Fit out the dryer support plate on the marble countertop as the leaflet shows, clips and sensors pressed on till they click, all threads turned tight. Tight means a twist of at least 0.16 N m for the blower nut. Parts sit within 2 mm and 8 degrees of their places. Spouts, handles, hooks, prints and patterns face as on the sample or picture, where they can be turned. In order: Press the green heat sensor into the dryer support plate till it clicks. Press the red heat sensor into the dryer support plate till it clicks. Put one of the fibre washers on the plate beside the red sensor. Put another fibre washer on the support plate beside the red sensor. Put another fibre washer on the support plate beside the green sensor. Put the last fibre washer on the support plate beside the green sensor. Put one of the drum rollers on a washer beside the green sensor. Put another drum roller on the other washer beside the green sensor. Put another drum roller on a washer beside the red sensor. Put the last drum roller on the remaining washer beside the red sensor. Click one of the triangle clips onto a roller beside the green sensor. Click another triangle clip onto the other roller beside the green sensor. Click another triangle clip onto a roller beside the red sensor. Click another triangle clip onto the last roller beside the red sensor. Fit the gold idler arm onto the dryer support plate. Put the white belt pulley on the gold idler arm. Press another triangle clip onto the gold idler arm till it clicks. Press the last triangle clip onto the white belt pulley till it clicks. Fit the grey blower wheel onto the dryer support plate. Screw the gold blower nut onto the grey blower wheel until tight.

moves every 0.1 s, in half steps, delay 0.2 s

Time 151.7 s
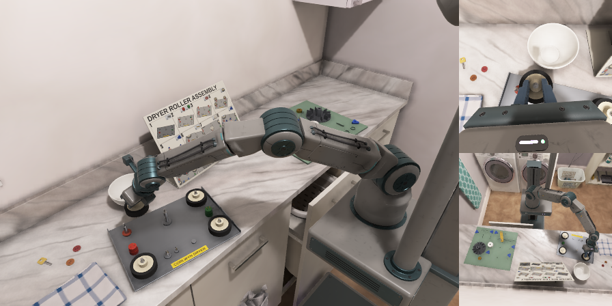C537 R417683426454581536561500579025e529604405

R479512475
R492510490
R498506499
hold
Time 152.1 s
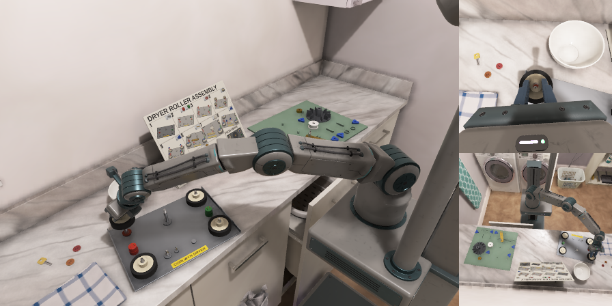C537 R410685417452581534558500581025e524617404

hold
hold
R500498500
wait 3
R503502499
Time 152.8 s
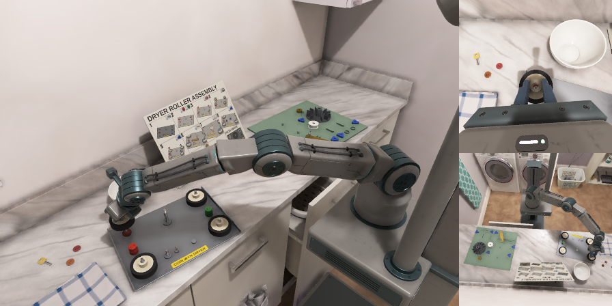C537 R410686417452581534558500581025e524618404

R503506497
R502512496
R501516498
R500520500
R500516500
